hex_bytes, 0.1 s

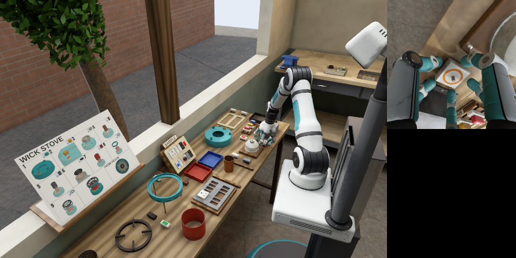R 397 1027 1412, -12 99 7, -64 -13 76, 60, tips 0 -38 147, 36 -12 147, 22 31 147, -23 31 147, -36 -12 147. Base. Camera 1056, -3 54 84, 100 5 0

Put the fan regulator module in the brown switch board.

8008008008008008009EB80080080080080080080080080080E7F3800800800800800800800
